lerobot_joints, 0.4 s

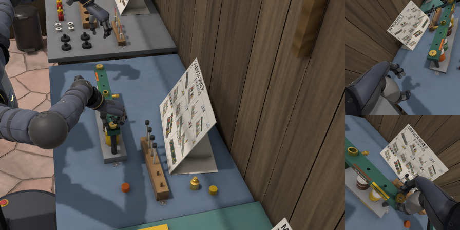R joints 126 50 -124 132 -115 59 -100, 464 -155 181, 0 0 -100, 98 18 0, 23, tips 14 26 126, 24 65 126, 6 64 126, -10 40 66, -21 39 60. L joints 133 79 -122 96 114 -66 -26, 507 405 252, 0 0 -100, -77 64 0, 43, tips 15 -18 124, 24 -76 125, 6 -76 125, -10 -40 66, -21 -39 59. Torso joints 667. Base. Camera 315 -1221 1129, 26 72 -64, 96 -29 5
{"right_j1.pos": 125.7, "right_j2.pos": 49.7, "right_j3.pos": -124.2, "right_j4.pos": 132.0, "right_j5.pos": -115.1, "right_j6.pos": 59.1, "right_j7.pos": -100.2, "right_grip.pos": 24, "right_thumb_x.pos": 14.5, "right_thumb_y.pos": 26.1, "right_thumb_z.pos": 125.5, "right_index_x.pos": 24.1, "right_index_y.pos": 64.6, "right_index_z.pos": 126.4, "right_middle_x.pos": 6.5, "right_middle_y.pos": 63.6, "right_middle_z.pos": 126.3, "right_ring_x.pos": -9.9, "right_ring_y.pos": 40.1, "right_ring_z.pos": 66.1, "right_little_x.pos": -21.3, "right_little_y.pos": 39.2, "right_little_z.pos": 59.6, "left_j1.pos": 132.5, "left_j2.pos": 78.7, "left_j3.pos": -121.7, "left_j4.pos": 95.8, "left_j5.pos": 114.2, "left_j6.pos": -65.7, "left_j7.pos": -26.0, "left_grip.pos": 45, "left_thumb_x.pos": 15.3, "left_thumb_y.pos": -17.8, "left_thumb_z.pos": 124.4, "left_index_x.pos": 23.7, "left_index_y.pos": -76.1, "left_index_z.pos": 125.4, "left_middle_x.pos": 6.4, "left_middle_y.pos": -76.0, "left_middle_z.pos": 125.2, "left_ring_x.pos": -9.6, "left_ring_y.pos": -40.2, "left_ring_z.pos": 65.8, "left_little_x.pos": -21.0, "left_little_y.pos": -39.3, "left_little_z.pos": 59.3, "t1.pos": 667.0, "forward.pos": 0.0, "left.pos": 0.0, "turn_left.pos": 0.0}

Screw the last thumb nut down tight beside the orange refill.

{"right_j1.pos": 125.1, "right_j2.pos": 47.0, "right_j3.pos": -123.2, "right_j4.pos": 132.2, "right_j5.pos": -115.8, "right_j6.pos": 64.6, "right_j7.pos": -90.9, "right_grip.pos": 4, "right_thumb_x.pos": 18.7, "right_thumb_y.pos": 58.4, "right_thumb_z.pos": 112.0, "right_index_x.pos": 21.3, "right_index_y.pos": 46.8, "right_index_z.pos": 119.7, "right_middle_x.pos": 5.4, "right_middle_y.pos": 49.9, "right_middle_z.pos": 119.6, "right_ring_x.pos": -9.9, "right_ring_y.pos": 40.0, "right_ring_z.pos": 62.2, "right_little_x.pos": -20.4, "right_little_y.pos": 39.2, "right_little_z.pos": 56.2, "left_j1.pos": 132.4, "left_j2.pos": 78.7, "left_j3.pos": -121.8, "left_j4.pos": 95.6, "left_j5.pos": 114.3, "left_j6.pos": -65.6, "left_j7.pos": -26.2, "left_grip.pos": 45, "left_thumb_x.pos": 15.2, "left_thumb_y.pos": -17.9, "left_thumb_z.pos": 124.4, "left_index_x.pos": 23.7, "left_index_y.pos": -76.2, "left_index_z.pos": 125.4, "left_middle_x.pos": 6.5, "left_middle_y.pos": -76.0, "left_middle_z.pos": 125.2, "left_ring_x.pos": -9.7, "left_ring_y.pos": -40.3, "left_ring_z.pos": 65.3, "left_little_x.pos": -21.6, "left_little_y.pos": -39.1, "left_little_z.pos": 59.2, "t1.pos": 666.9, "forward.pos": 0.1, "left.pos": 0.0, "turn_left.pos": 0.0}
